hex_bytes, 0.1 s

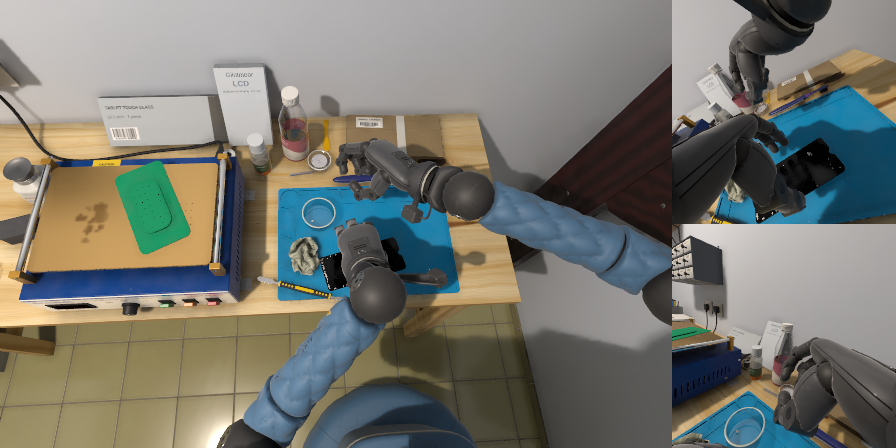R 38 610 349, -62 79 2, -36 -31 88, 5, tips 17 32 107, 25 62 109, 6 44 75, -13 40 66. L 80 679 225, 13 99 4, 29 0 -96, 68, tips 17 -4 123, 27 -89 125, 6 -90 124, -16 -90 121. Camera 728, 3 92 39, 100 -3 0

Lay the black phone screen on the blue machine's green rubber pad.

79F8297877608327DBF3D8008008008008008008008008008008008007F87F68217F27757DB495800800800800800800800800800800800800
